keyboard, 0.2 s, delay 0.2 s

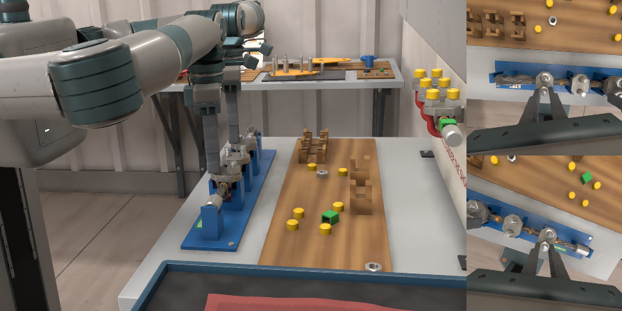R -60 354 985, 0 100 0, 0 0 -100, 23. L -20 355 1172, 0 100 0, 0 0 -100, 23. Camera 447, -2 33 95, 100 6 0

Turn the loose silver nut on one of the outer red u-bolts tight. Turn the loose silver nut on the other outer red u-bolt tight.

R> d1 w2 e22 x23 L> d1 w2 e22 x23
